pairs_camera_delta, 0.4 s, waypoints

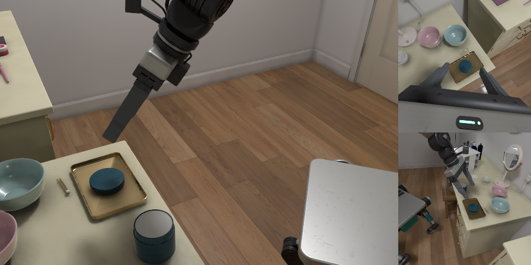R -140 -21 720, -55 70 45, 15 -44 88, 96. Camera 543, 1 -83 -56

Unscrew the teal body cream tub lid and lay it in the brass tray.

done
